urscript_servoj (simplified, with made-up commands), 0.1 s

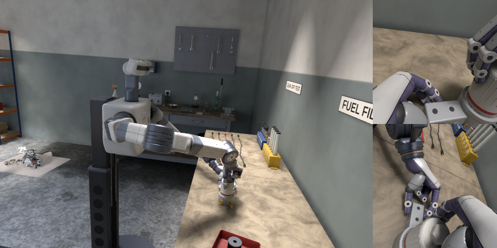R joints 104 44 -117 89 124 -42 -39, 591 -160 984, -1 -1 -100, 39 92 -1, 50, tips 15 14 124, 24 79 125, 6 79 125, -10 42 57, -22 41 52. L joints 42 21 -59 92 33 -41 78, 595 -81 901, 0 -76 -64, -100 0 0, 28, tips 14 -25 124, 24 -67 125, 6 -68 126, -10 -43 56, -22 -41 51. Torso joints 714. Base. Camera 515 -1205 1531, -13 96 -26, 99 15 7
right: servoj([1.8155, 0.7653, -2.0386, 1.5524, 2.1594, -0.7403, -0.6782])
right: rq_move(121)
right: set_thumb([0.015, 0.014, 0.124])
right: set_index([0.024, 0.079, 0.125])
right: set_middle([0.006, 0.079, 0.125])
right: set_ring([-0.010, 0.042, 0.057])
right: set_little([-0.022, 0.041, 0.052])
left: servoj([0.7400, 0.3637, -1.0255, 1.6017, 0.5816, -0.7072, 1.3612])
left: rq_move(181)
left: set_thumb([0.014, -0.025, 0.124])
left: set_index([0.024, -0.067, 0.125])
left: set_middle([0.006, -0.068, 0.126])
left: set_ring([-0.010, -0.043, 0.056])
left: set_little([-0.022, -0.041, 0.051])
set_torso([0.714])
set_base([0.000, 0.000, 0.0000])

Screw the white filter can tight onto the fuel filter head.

right: servoj([1.9911, 0.7261, -2.2846, 1.6888, 1.9548, -0.4886, -0.1350])
right: rq_move(161)
right: set_thumb([0.018, 0.049, 0.115])
right: set_index([0.022, 0.061, 0.122])
right: set_middle([0.006, 0.061, 0.120])
right: set_ring([-0.011, 0.043, 0.056])
right: set_little([-0.022, 0.042, 0.051])
left: servoj([0.7399, 0.3637, -1.0255, 1.5988, 0.5824, -0.7059, 1.3605])
left: rq_move(221)
left: set_thumb([0.018, -0.057, 0.112])
left: set_index([0.022, -0.050, 0.120])
left: set_middle([0.005, -0.052, 0.120])
left: set_ring([-0.011, -0.042, 0.056])
